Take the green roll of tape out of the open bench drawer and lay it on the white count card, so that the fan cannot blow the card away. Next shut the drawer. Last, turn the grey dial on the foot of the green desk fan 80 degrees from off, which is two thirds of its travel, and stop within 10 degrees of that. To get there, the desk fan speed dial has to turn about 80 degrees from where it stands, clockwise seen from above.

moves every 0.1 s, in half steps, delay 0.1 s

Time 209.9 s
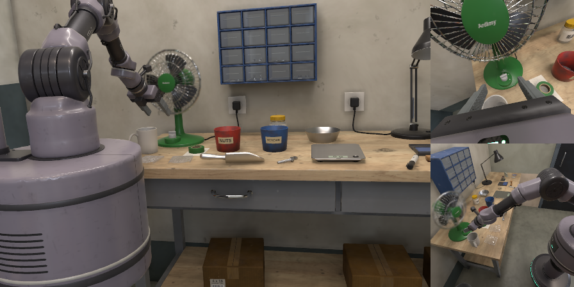C512 R444554659531568567591500458080e421464547

done
